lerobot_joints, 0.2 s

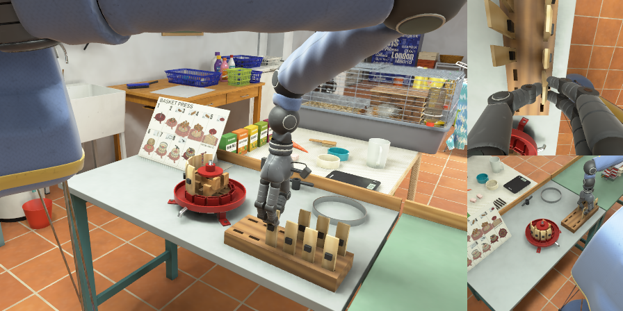R joints 99 49 -122 120 -68 -5 -38, 597 -292 933, -5 -2 -100, -95 -29 6, 3, tips 0 -15 176, 15 11 178, -15 11 178. Torso joints 829. Base. Camera -22 -906 1415, 58 74 -34, 80 -60 4
{"j1.pos": 98.9, "j2.pos": 48.6, "j3.pos": -122.0, "j4.pos": 120.4, "j5.pos": -67.6, "j6.pos": -5.2, "j7.pos": -38.3, "grip.pos": 2, "thumb_x.pos": 0.0, "thumb_y.pos": -14.6, "thumb_z.pos": 176.1, "index_x.pos": 15.2, "index_y.pos": 11.4, "index_z.pos": 177.7, "middle_x.pos": -15.2, "middle_y.pos": 11.4, "middle_z.pos": 178.1, "t1.pos": 828.6, "forward.pos": 0.0, "left.pos": 0.0, "turn_left.pos": 0.0}

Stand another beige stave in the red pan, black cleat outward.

{"j1.pos": 102.3, "j2.pos": 48.6, "j3.pos": -120.3, "j4.pos": 122.7, "j5.pos": -70.4, "j6.pos": -2.0, "j7.pos": -36.1, "grip.pos": 0, "thumb_x.pos": 0.0, "thumb_y.pos": 13.4, "thumb_z.pos": 161.2, "index_x.pos": 15.2, "index_y.pos": -9.3, "index_z.pos": 167.6, "middle_x.pos": -15.2, "middle_y.pos": -10.0, "middle_z.pos": 167.5, "t1.pos": 826.8, "forward.pos": 0.0, "left.pos": 0.0, "turn_left.pos": 0.0}
